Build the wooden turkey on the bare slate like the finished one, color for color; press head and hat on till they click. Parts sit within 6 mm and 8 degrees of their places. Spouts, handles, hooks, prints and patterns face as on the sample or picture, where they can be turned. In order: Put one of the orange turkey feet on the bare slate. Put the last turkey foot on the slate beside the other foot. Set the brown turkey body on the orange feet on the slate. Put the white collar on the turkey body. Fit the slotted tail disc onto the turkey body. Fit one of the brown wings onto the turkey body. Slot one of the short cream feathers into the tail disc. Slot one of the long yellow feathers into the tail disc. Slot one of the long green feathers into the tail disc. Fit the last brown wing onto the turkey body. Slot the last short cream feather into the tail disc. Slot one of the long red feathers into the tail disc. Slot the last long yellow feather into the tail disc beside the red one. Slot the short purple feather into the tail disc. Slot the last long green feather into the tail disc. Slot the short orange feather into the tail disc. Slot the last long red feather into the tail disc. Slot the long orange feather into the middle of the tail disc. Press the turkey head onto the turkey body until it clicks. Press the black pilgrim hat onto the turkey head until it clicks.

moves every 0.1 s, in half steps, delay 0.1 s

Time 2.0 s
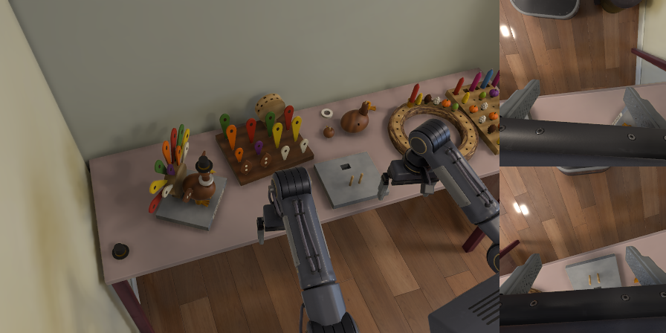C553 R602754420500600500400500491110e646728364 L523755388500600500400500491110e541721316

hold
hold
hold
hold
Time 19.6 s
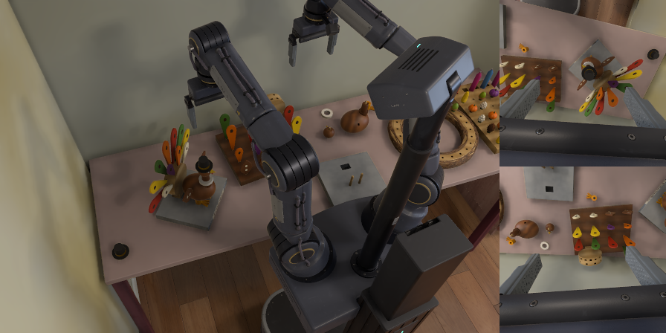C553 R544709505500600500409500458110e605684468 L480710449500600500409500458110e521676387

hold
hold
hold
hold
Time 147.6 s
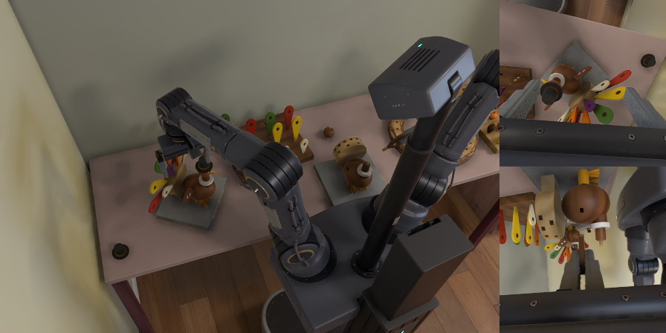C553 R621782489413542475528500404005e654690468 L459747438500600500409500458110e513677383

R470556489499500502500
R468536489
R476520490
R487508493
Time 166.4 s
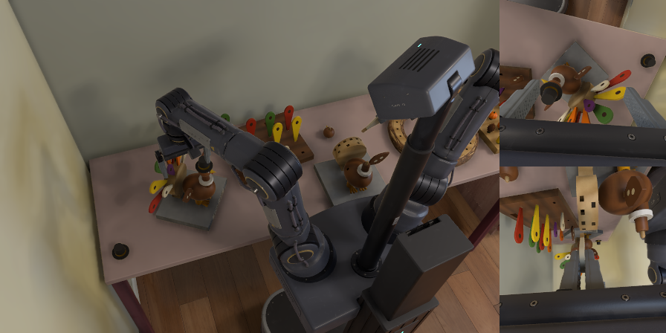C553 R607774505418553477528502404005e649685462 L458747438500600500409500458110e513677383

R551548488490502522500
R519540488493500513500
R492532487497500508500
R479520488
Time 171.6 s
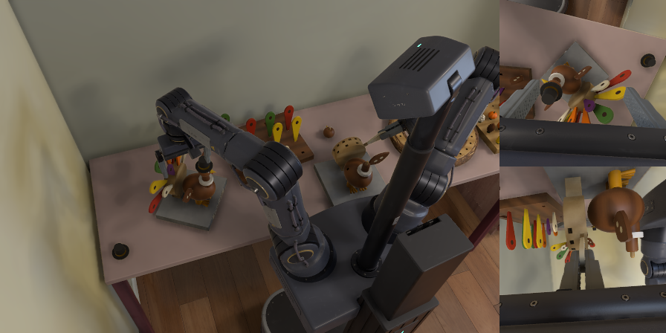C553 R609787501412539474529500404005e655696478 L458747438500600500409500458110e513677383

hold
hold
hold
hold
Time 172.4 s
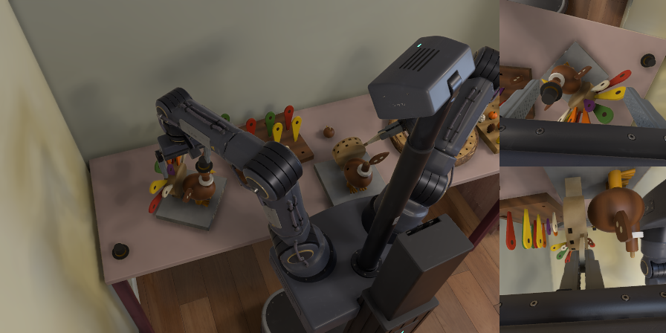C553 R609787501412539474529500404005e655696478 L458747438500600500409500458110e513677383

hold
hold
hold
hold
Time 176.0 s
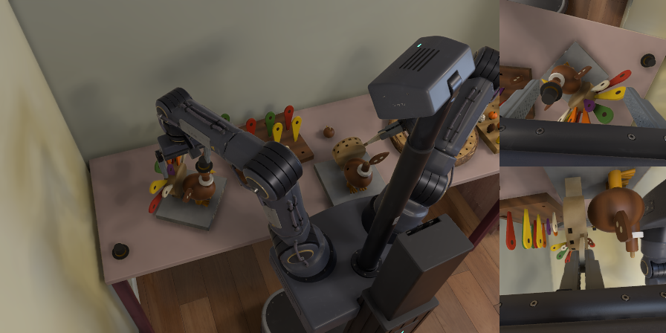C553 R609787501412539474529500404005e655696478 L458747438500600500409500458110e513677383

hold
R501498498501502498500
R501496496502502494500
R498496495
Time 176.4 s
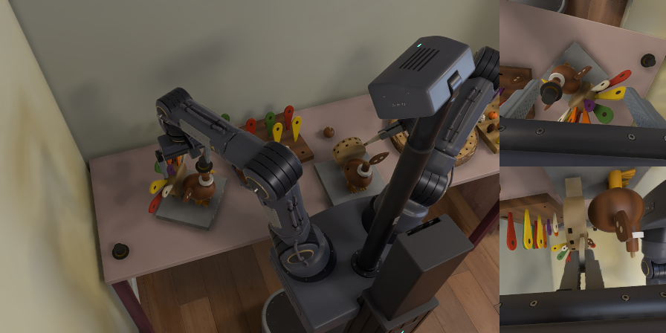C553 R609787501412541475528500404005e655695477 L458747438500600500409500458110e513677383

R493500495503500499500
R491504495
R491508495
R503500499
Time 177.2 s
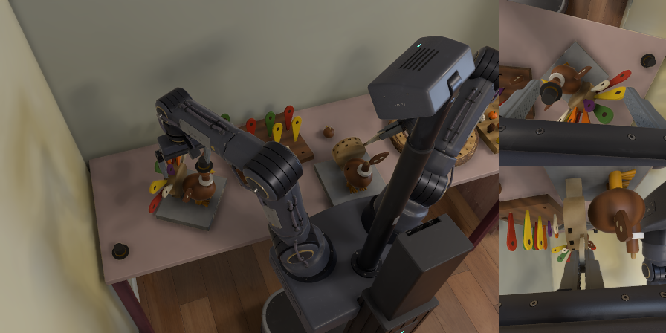C553 R608787501413541475528501404005e654695477 L458747438500600500409500458110e513677383

hold
hold
hold
hold
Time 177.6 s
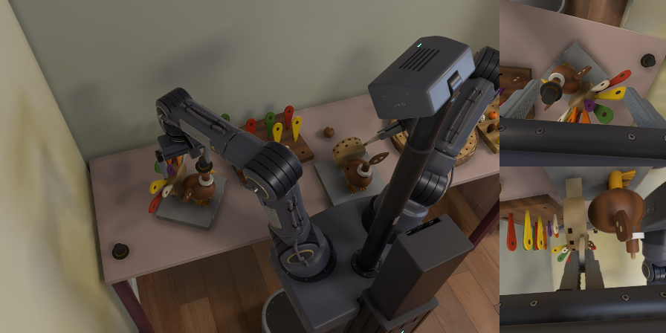C553 R608787501412541475528501404005e654695477 L458747438500600500409500458110e513677383

hold
hold
hold
R497502497
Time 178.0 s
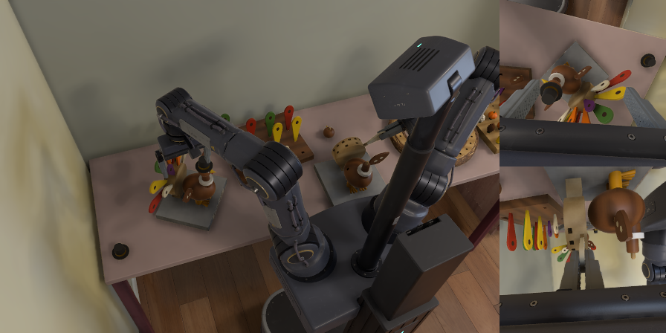C553 R608787501412541475528501404005e654695477 L458747438500600500409500458110e513677383

R493504495
R489506496
R487508495
R503500499501500498500
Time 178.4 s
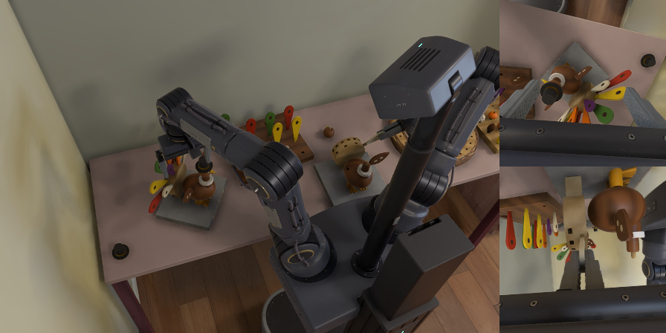C553 R607787500412540475528501404005e655695477 L459747438500600500409500458110e513677383

R504500499
hold
hold
hold
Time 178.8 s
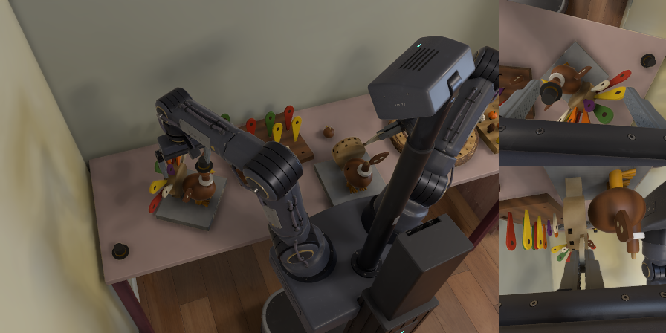C553 R608787501412541475528501404005e654695477 L458747438500600500409500458110e513677383

hold
hold
hold
hold
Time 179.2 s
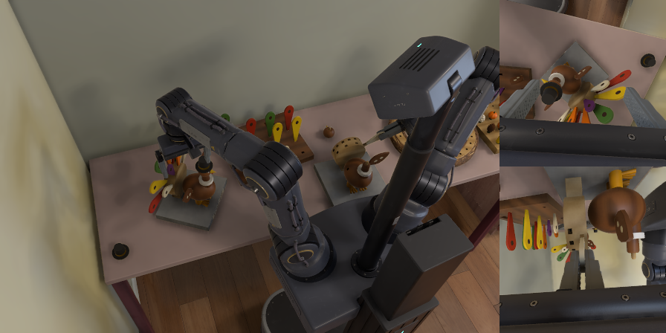C553 R608787501412541475528501404005e654695477 L458747438500600500409500458110e513677383

hold
hold
R501500498501500498500
R497502497
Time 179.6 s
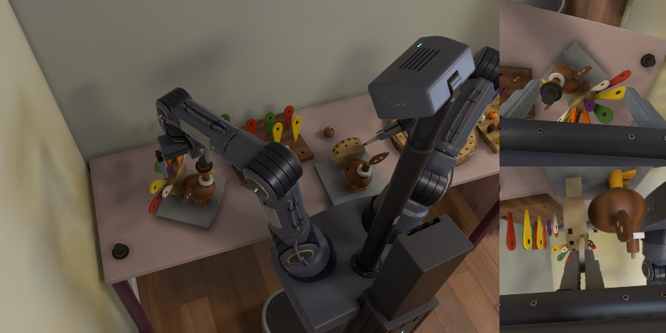C553 R608787501412541475528501404005e654695477 L458747438500600500409500458110e513677383

R493504495
R489506494499502496500
R485508495
R501500498500500500500
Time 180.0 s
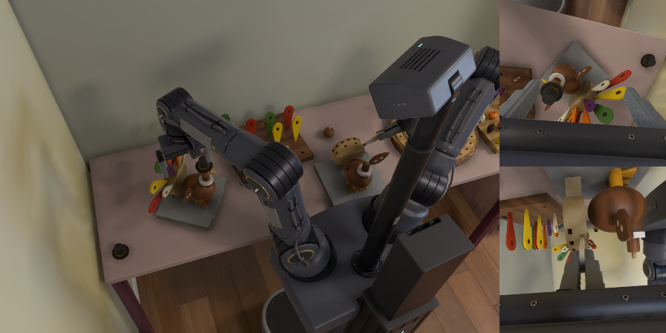C553 R607787500412541475527500404005e654695477 L459747438500600500409500458110e513677383

R504500499
R503498499501500498500
R501498498
hold
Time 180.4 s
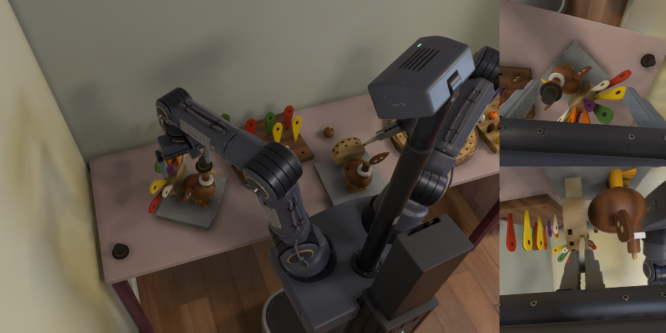C553 R607787500412541475527500404005e654695477 L458747438500600500409500458110e513677383

hold
hold
hold
hold
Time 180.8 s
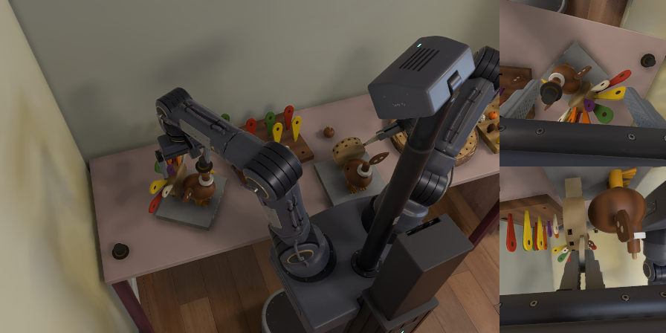C553 R607787500412541475527500404005e654695477 L458747438500600500409500458110e513677383

hold
hold
hold
R499502497503500499500
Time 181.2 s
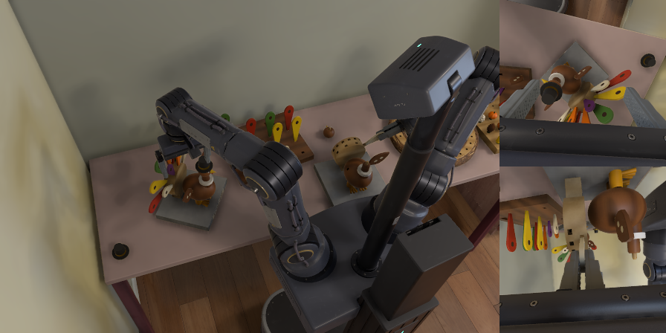C553 R607787500412541475527500404005e654695477 L458747438500600500409500458110e513677383

R495504496
R491504495501500498500
R487506495
R485510495
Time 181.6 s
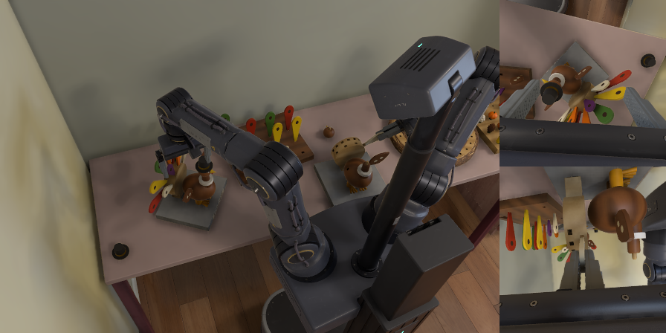C553 R606787500412541475527500404005e654695477 L459747438500600500409500458110e513677383

R483512494
R483510494
hold
R491508497501498496500
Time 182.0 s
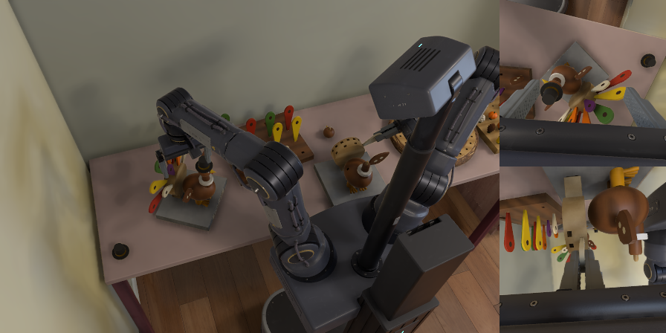C553 R605788500412541475527500404005e654695477 L459747438500600500409500458110e513677383

hold
R499500497500500500500
R501500498501502498500
hold
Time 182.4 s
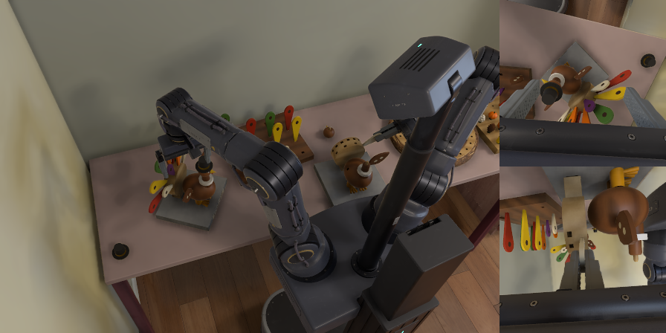C553 R605788500412541475528500404005e654695478 L458747438500600500409500458110e513677383

hold
hold
hold
hold
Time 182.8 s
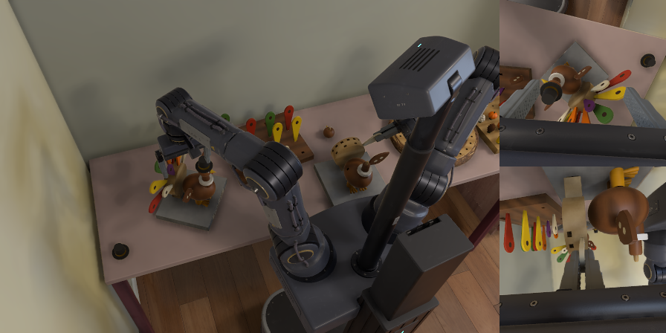C553 R605788500412541475528500404005e654695477 L458747438500600500409500458110e513677383

hold
hold
hold
hold
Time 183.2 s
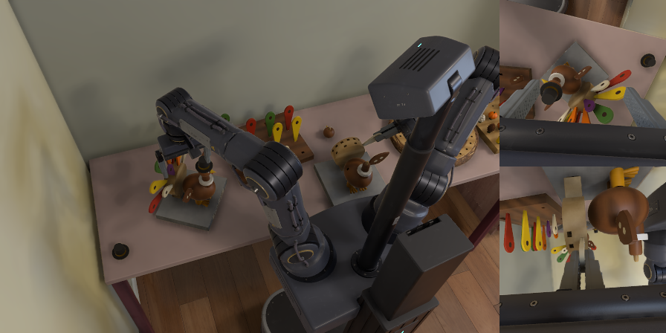C553 R605788500412541475528500404005e654695477 L458747438500600500409500458110e513677383

hold
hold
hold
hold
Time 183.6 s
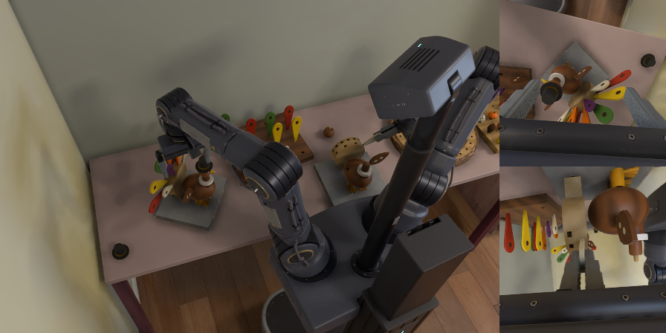C553 R605788500412541475528500404005e654695477 L458747438500600500409500458110e513677383

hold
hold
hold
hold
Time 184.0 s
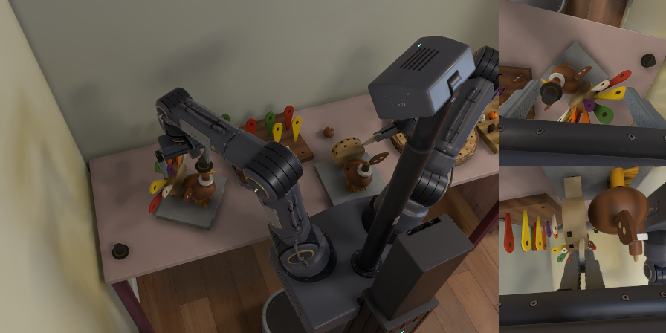C553 R605788500412541475528500404005e654695477 L458747438500600500409500458110e513677383

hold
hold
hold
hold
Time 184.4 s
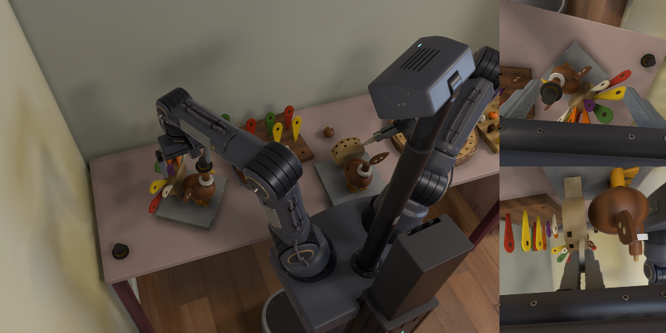C553 R605788500412541475527500404005e654695477 L458747438500600500409500458110e513677383

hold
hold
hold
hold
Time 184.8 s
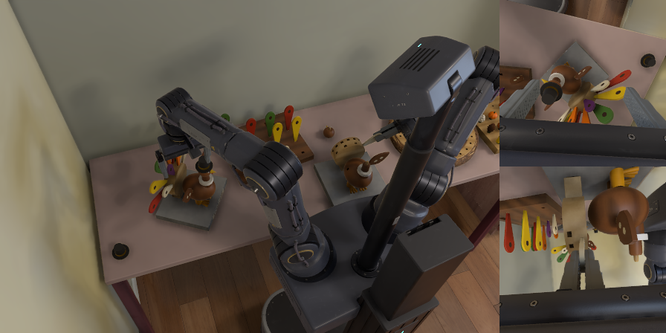C553 R605788500412541475527500404005e654695477 L458747438500600500409500458110e513677383

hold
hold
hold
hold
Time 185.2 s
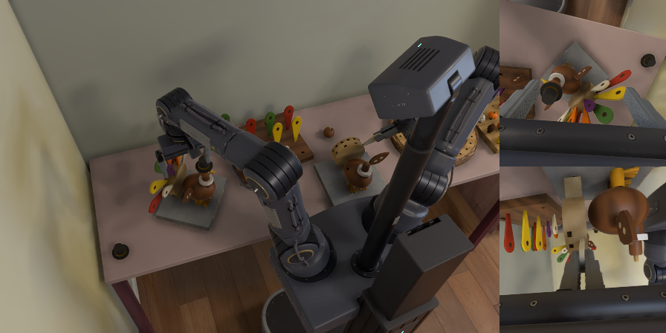C553 R605788500412541475527500404005e654695477 L458747438500600500409500458110e513677383

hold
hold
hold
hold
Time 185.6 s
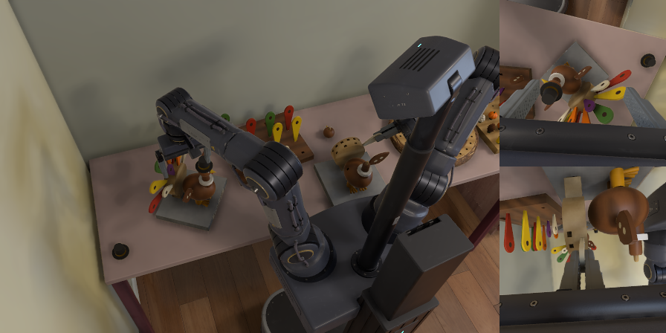C553 R605788500412541475527500404005e654695477 L458747438500600500409500458110e513677383

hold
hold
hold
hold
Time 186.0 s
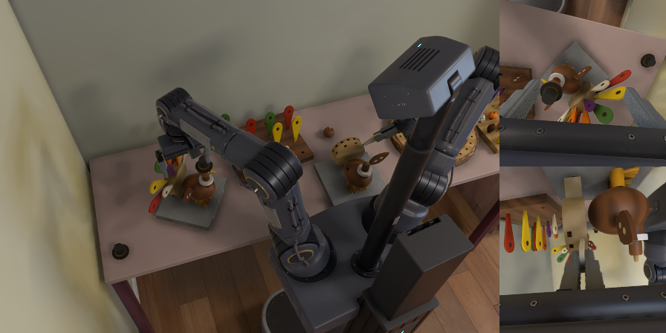C553 R605788500412541475527500404005e654695477 L458747438500600500409500458110e513677383

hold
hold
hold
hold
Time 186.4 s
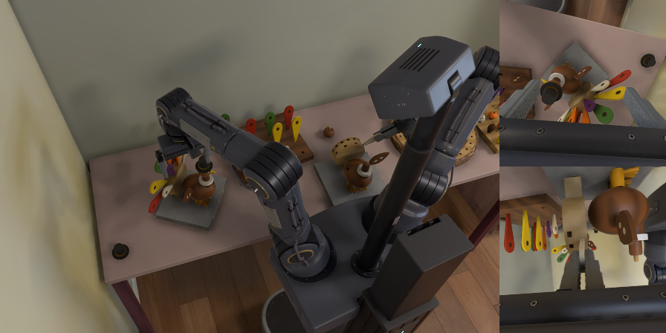C553 R605788500412541475527500404005e654695477 L458747438500600500409500458110e513677383

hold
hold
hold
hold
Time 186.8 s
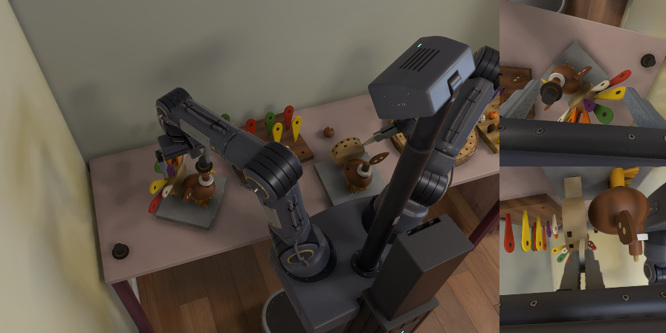C553 R605788500412541475527500404005e654695477 L458747438500600500409500458110e513677383

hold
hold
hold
R503504499
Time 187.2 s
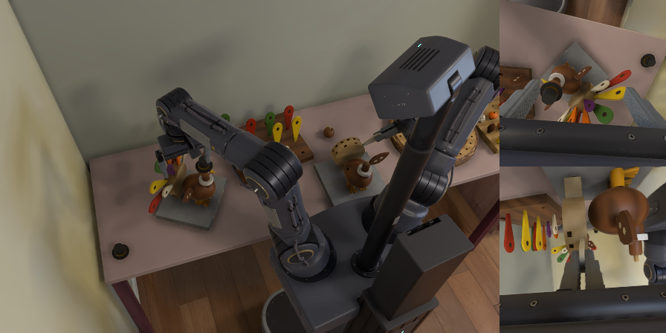C553 R605788500412541475527500404005e654695477 L458747438500600500409500458110e513677383

R506508500500500500500
R510508501499500502500
R510508501499500502510
hold
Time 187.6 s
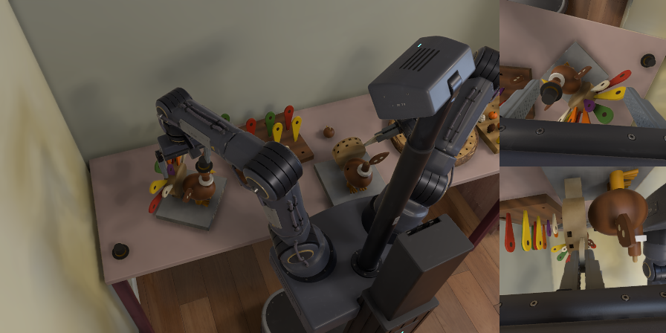C553 R607789500411538474528500404005e655697480 L458747438500600500409500458110e513677383

hold
R501502498
hold
hold
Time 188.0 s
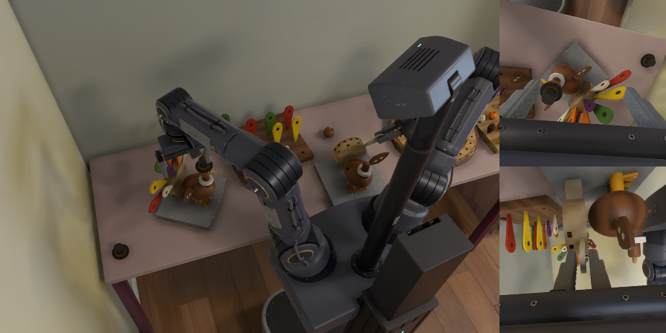C553 R607790500411539475528500404015e655697480 L458747438500600500409500458110e513677383

R501498498
R508494501
R520490503
R535482508
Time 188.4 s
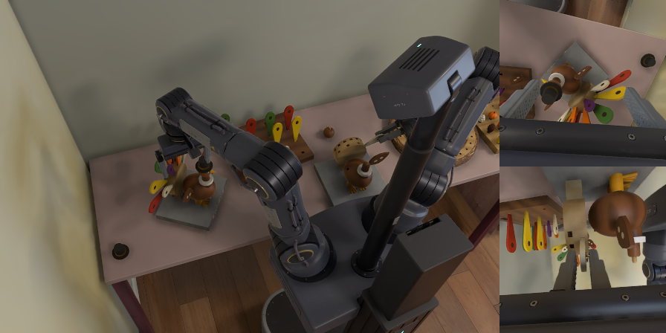C553 R609789501412539475528500404015e656697479 L458747438500600500409500458110e513677383

R544476513501498498508
R532470518503498492500
R507466517505500487500
R475460517507498481500
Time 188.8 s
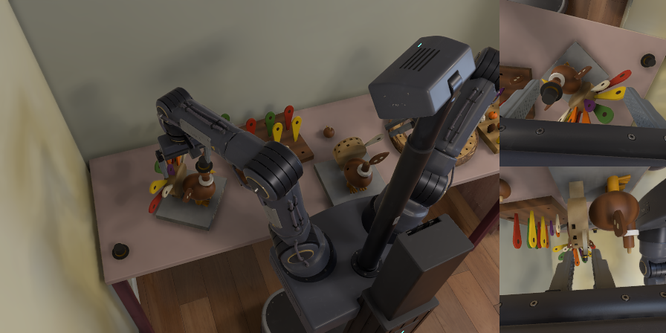C553 R615783505414544475528500404023e654693475 L459747438500600500409500458110e513677383

R452456517509498474500
R434462519511498468500
R425470520511496468500
R420476523512496466500
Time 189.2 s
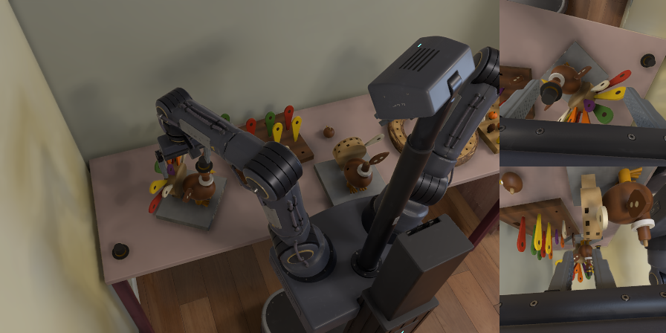C553 R601775510427564477531500405023e648685464 L458747438500600500409500458110e513677383

R418484522512498466500
R416492523511498468500
R416498523511498468500
R416502523511496468500
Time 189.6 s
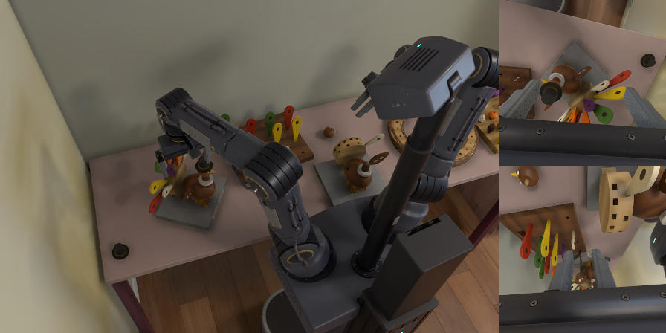C553 R583773515447583481533500406023e643684465 L458747438500600500409500458110e513677383

R415504525511496468500
R415508525512498466500
R416510523512498466500
R420514523511498468500
